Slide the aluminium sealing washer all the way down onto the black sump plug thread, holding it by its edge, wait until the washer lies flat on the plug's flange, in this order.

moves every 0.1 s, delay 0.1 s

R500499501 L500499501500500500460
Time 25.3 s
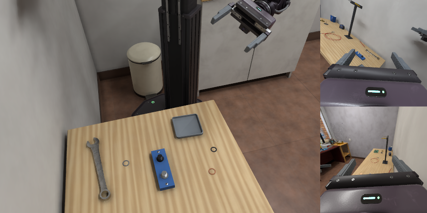C546 R445555397549507413413494451110e403569530 L539594404428507431434464566110e566548514

L495502498500500499460
L488507493501500498460
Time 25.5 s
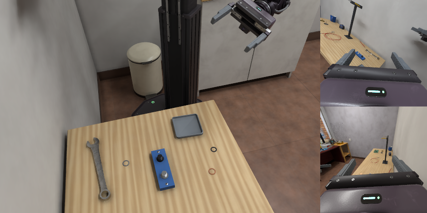C546 R445554397549507413413494451110e403569530 L539594404428507431434465566110e566548514

L478512485502499495460
L468517478503498492460
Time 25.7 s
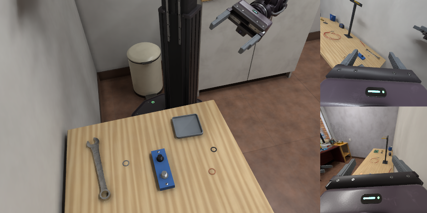C546 R445554397549507413413494451110e403569530 L536596402428510431433465565086e565549513

L462520474504498491460
L461522473504499490468e485522485
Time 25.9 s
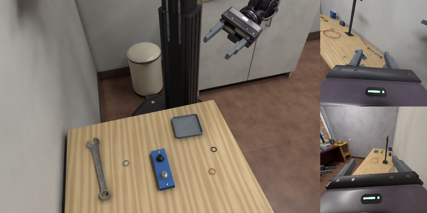C546 R445554397549507413413494451110e403569530 L528601396430516430430468564057e563552511

L461522473504499490500
R501499502 L461522474504498490500
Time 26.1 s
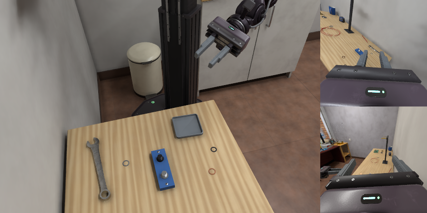C546 R445555397549507413413494451110e403569530 L519606390432523431427472563032e560557508

L461521474504498490500e497516479
L461521474505498491500e507514474
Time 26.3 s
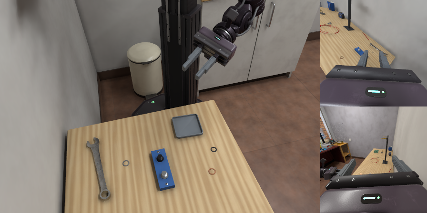C546 R445554397549507413413494451110e403569530 L510611384435530430424476561033e556562504

L462522474505498490500e507516469
L462522474504499490500e506517463
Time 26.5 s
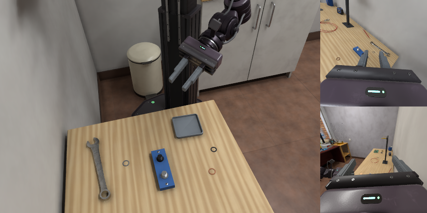C546 R445554397549507413413494451110e403569530 L501616378438537431422479559033e558565498

L461522474504499490500e505516457
L462524475504498490500e503515452
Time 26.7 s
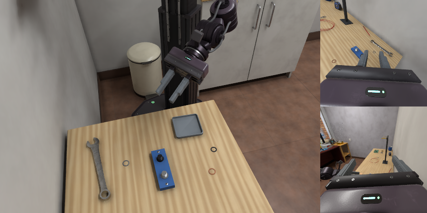C546 R445554397549507413413494451110e403569530 L492621372441543432420484558033e559569490

L463526475504498490500e498514447
L464528475504499491500e492512444
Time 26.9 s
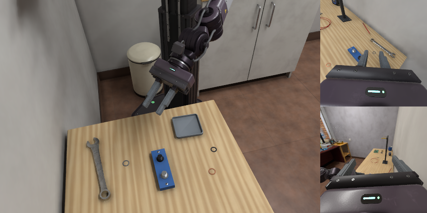C546 R445554397549507413413494451110e403569530 L484627366446550432418488557033e559572480

L466530476504499491500e486508443
L468533477504498490500e481505443
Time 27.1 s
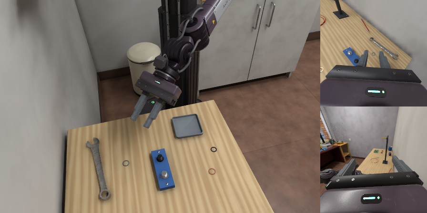C546 R445554397549507413413494451110e403569530 L476633360450555433417492556033e558575468

L473534479504498491500e478501447
L479534482503499494500e477497453
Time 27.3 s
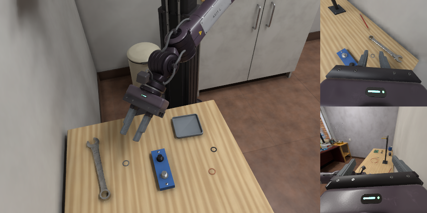C546 R445554397549507413413494451110e403569530 L469641355455561434416497554033e554576455

L487529487501500496500e479496466
L494520493
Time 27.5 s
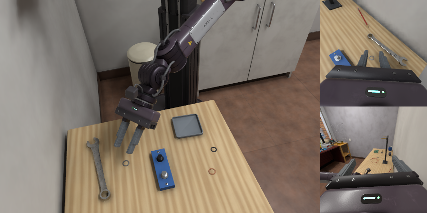C546 R445554397549507413413494451110e403569530 L465649351459564435416500554033e549576445

L497510498
L499503501
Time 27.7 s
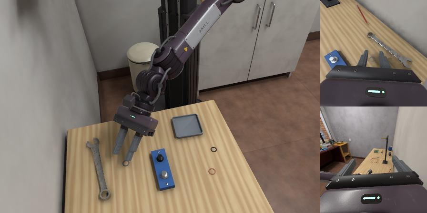C546 R445554397549507413413494451110e403569531 L464652349459564435416501554033e545575441

hold
hold
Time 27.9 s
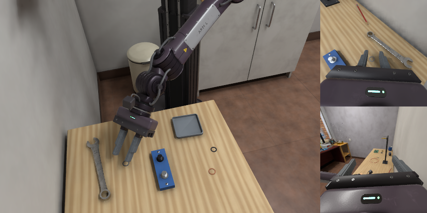C546 R445554397549507413413494451110e403569531 L464653349459564435416501554033e544575440

hold
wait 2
L500498501
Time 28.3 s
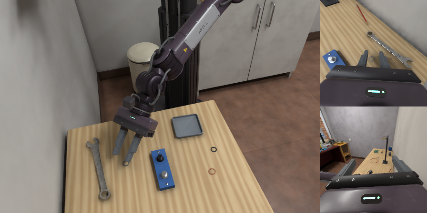C546 R445554397549507413413494451110e403569531 L464653349459564435416500554033e544575440

hold
hold
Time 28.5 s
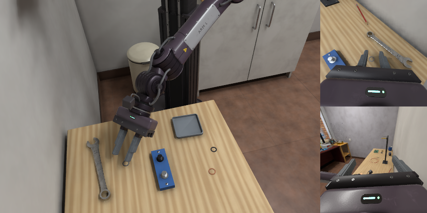C546 R445554397549507413413494451110e403569531 L464653349459564435416500554033e544575440

L501499501
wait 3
L501504501
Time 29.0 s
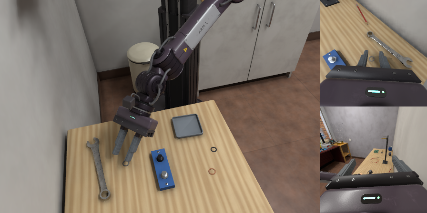C546 R445554397549507413413494451110e403569531 L464653349459564435416500554033e544575441

L502509500
L502511500
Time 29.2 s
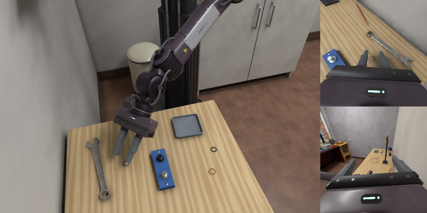C546 R445554397549507413413494451110e403569531 L464654349459564435416500554033e544575440

L502511500
L502510501
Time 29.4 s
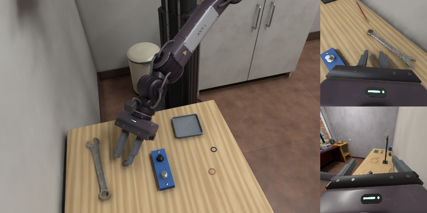C546 R445554397549507413413494451110e403569531 L464657349459564435416500554033e542575440

L502507501
L501504501
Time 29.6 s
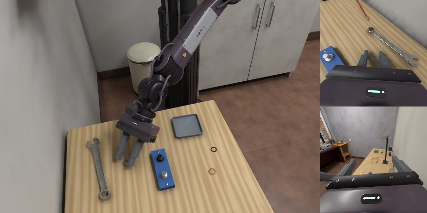C546 R445554397549507413413494451110e403569531 L465659349459564435416500554033e541575439

L500503501
hold
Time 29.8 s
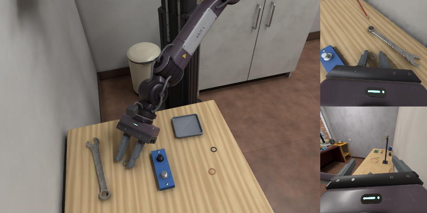C546 R445554397549507413413494451110e403569531 L465660349459564435416500554033e540575439

hold
hold
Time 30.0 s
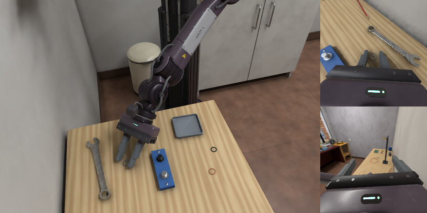C546 R445554397549507413413494451110e403569531 L465660349459564435416501554033e540575439

L501501501501500500484
hold
hold
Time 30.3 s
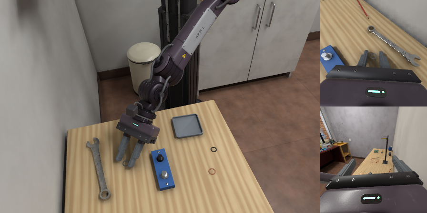C546 R445554397549507413413494451110e403569530 L465660349459564435416500554033e540575439

hold
hold
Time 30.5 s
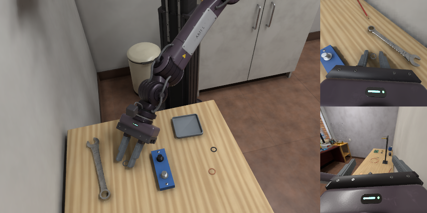C546 R445554397549507413413494451110e403569530 L465660348460564435415501553025e540575439

hold
hold
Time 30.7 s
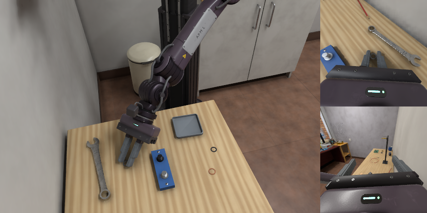C546 R445554397549507413413494451110e403569530 L465660349459564435415501553020e540575439

L499501501500500500496
hold
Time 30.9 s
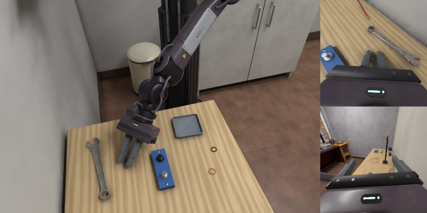C546 R445554397549507413413494451110e403569530 L465660349459564435415501553020e540575439

hold
hold
L501495501
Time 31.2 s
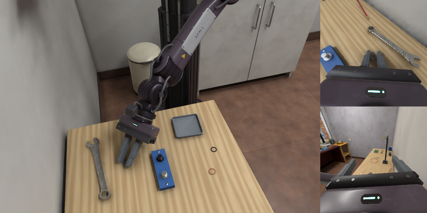C546 R445554397549507413413494451110e403569530 L465660349459564435415501553020e540575439

L502488501
L504478500500498501500
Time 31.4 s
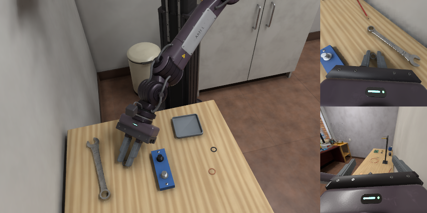C546 R445554397549507413413494451110e403569530 L465659349459564435415501553019e540575439

L509472501500496501500
L522473502500494500500
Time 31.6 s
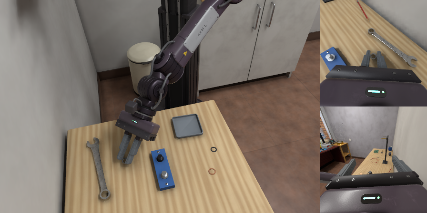C546 R445554397549507413413494451110e403569530 L465655349460564435415500552019e544575440

L535479502500493500500e525499514
L541490501500492500500
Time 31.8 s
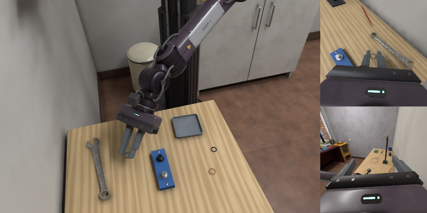C546 R445554397549507413413494451110e403569531 L469649349463564433413500549019e549575442

L541499500500493500500
L534505500499495500500
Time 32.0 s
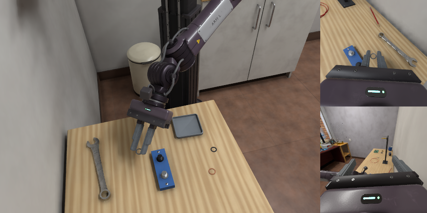C546 R445554397549507413413494451110e403569531 L478647349466564431410500544019e555574446

L525508501499496500500
L515510501
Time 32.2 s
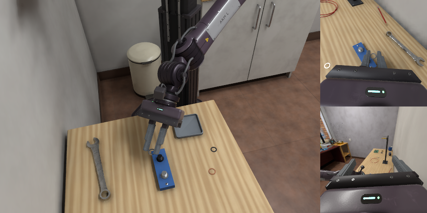C546 R445554397549507413413494451110e403569530 L486648349469564430408500540019e559573447

L506509501
L501505501
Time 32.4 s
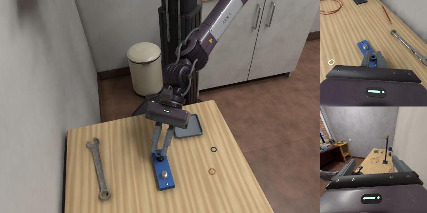C546 R445554397549507413413494451110e403569530 L490650349471564429408500538019e560573448

hold
hold
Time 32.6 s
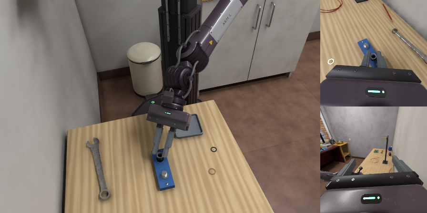C546 R445554397549507413413494451110e403569530 L490651349471564429408500538019e559573448

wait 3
L500500501
L500501501
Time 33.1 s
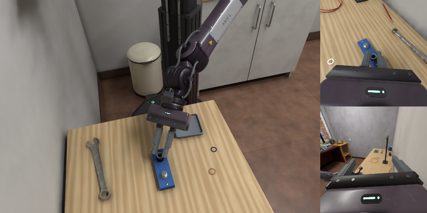C546 R445554397549507413413494451110e403569530 L490651349471564429408500538019e559573448

L499501502
L500501501
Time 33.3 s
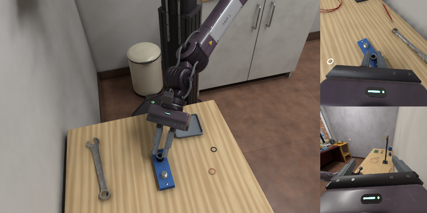C546 R445554397549507413413494451110e403569530 L490652349471564429408500538019e559574448

hold
hold
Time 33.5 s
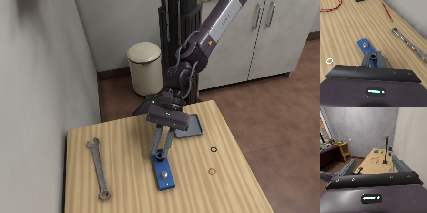C546 R445554397549507413413494451110e403569530 L490652349471564429408500538019e559574448

L500499501
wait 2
L500500501
L500501501
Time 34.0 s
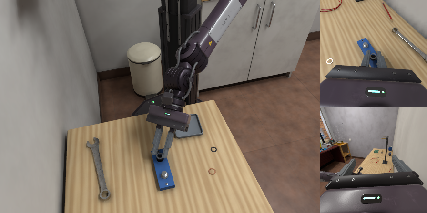C546 R445554397549507413413494451110e403569530 L490652349471564429408500538019e559574447

L500501501
L500501501
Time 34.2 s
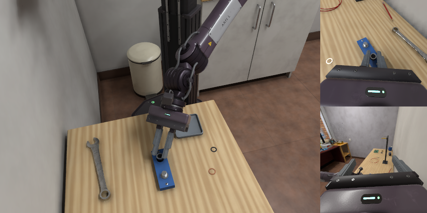C546 R445554397549507413413494451110e403569530 L490653349471564429408500538019e558574447

hold
hold
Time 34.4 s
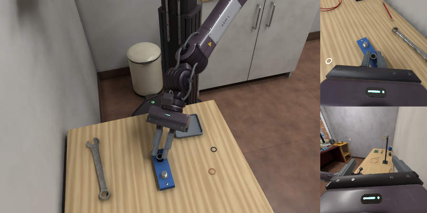C546 R445554397549507413413494451110e403569530 L490653349471564429408500538019e558574447

hold
L500500501
L500501501
L500503501
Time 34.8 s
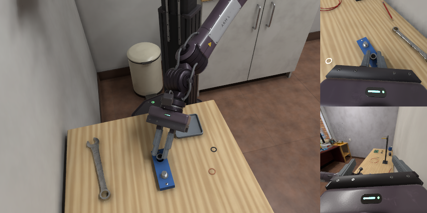C546 R445554397549507413413494451110e403569530 L490653349471564429408500538019e558574447

L500504501
L500503501
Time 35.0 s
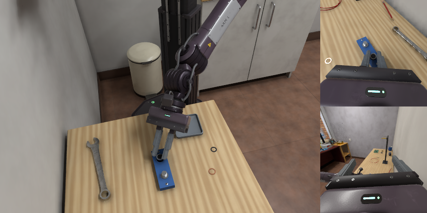C546 R445554397549507413413494451110e403569530 L490654349471564429408500538019e558574447

L500502501
L500502501
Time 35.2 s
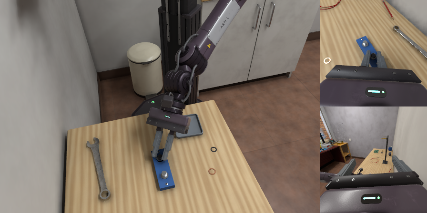C546 R445554397549507413413494451110e403569530 L490655349471564429408500538019e557574447

hold
hold
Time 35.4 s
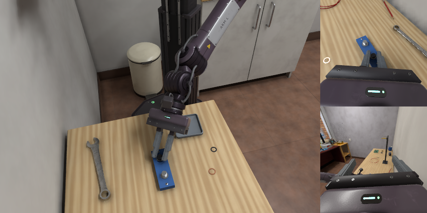C546 R445554397549507413413494451110e403569530 L490656349471564429408500538019e557574447

L501500501500500500517
hold
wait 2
